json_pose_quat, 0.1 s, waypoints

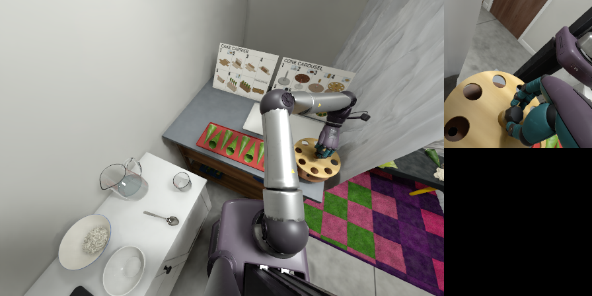R 431 -255 151, 0 -2 -100, -99 12 0, 25, tips 15 26 124, 24 65 126, 7 66 126, -10 43 56, -22 41 51. Base. Head 8 58. Camera 11 162 760, 52 7 -85, 14 -99 0
{"arm": {"position": [0.431, -0.255, 0.151], "rotation": [0.006, 0.665, -0.747, 0.006], "gripper": 0.025, "thumb": [0.015, 0.026, 0.124], "index": [0.024, 0.065, 0.126], "middle": [0.007, 0.066, 0.126], "ring": [-0.010, 0.043, 0.056], "little": [-0.022, 0.041, 0.051]}, "base": [0.000, 0.000, 0.000], "head": [0.141, 1.012]}

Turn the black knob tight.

{"arm": {"rotation": [0.000, 0.600, -0.800, 0.002], "gripper": 0.032, "thumb": [0.015, 0.022, 0.124], "index": [0.024, 0.070, 0.126], "middle": [0.007, 0.071, 0.126], "ring": [-0.010, 0.042, 0.056], "little": [-0.021, 0.040, 0.052]}, "base": [0.000, 0.001, -0.001], "head": [0.129, 1.010]}
